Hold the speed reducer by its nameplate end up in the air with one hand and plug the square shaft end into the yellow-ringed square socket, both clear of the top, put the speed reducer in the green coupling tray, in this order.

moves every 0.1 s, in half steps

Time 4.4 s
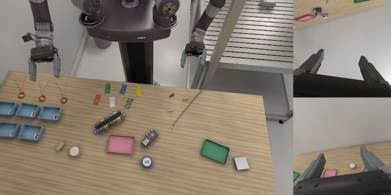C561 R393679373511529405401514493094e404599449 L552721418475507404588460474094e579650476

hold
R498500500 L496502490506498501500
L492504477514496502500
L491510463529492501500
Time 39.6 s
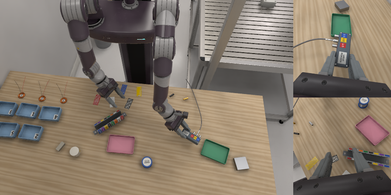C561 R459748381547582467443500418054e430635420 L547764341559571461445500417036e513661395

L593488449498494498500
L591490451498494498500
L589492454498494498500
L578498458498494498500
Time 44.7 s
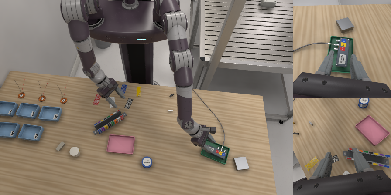C561 R459748381547582467443500418054e430635420 L575767325564570468453502412044e531676391

L485424541
L481422552502498500513
L481428554
L484438549502498500514
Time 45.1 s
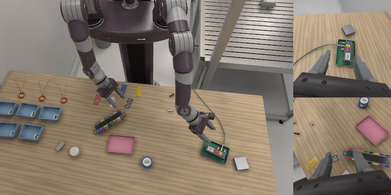C561 R459748381547582467443500418054e430635420 L571751335564570467453502412062e529654394

L488454537
L492470524
L496484513
hold
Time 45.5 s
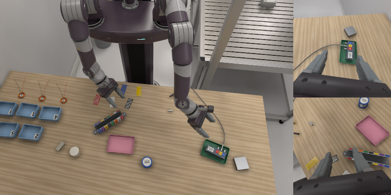C561 R459748381547582467443500418054e430635420 L570744341564570468454502411076e528645396

hold
L499498504
hold
hold
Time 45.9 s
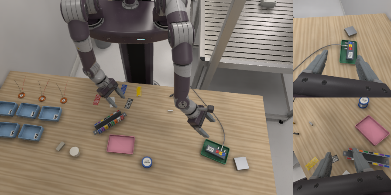C561 R459748381547582467443500418054e430635420 L570744341564570468454502411076e528645396

hold
hold
hold
hold
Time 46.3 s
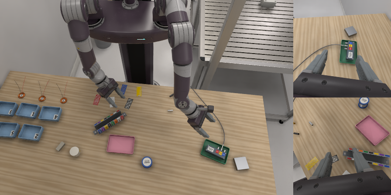C561 R459748381547582467443500418054e430635420 L570744341564570469454502411076e528645396

hold
hold
hold
hold
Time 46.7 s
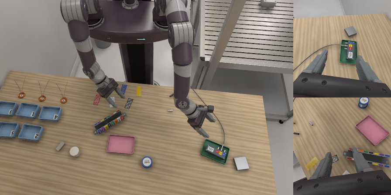C561 R459748381547582467443500418054e430635420 L570744341564570469454502411076e528645396

done
